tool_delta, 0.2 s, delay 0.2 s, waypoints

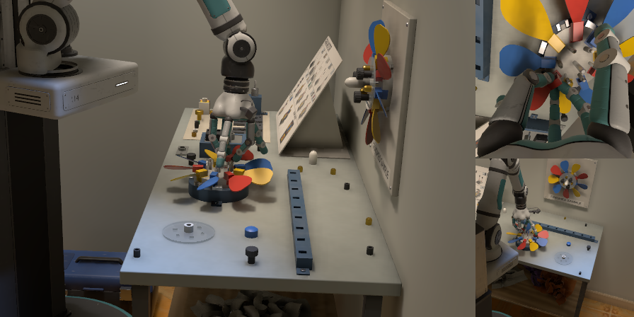R 1 536 1672, -5 99 -10, -85 1 53, 12, tips 0 -15 146, 91 -30 145, 8 11 146, -8 11 146, -100 -33 140. Camera 614, 1 31 95, 100 -3 0

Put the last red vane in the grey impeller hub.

R499500504500500500488t500513492i500500500m497489494r502490494l499500500
